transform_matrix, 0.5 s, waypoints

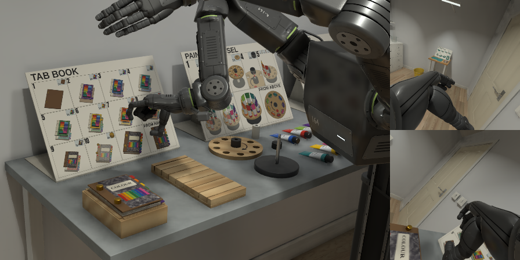R 538 -166 191, 55 -16 -82, 79 -23 57, 33, tips 12 8 92, 13 70 92, 5 37 62, -8 34 55, -18 33 50. L 628 48 490, 66 -54 -53, -63 -77 0, 81, tips 13 10 103, 18 -89 104, 3 -90 105, -11 -90 102, -24 -88 86. Base. Camera 791 1031 643, -29 -89 -35, -95 30 4
right matrix: 0.276 0.790 0.548 0.538 0.961 -0.228 -0.156 -0.166 0.001 0.570 -0.822 0.191; gripper: 0.033; thumb: 0.012 0.008 0.092; index: 0.013 0.070 0.092; middle: 0.005 0.037 0.062; ring: -0.008 0.034 0.055; little: -0.018 0.033 0.050
left matrix: 0.410 -0.634 0.655 0.628 -0.336 -0.773 -0.538 0.048 0.848 0.001 -0.530 0.490; gripper: 0.081; thumb: 0.013 0.010 0.103; index: 0.018 -0.089 0.104; middle: 0.003 -0.090 0.105; ring: -0.011 -0.090 0.102; little: -0.024 -0.088 0.086
base: 0.000 0.000 0.000

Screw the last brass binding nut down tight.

done
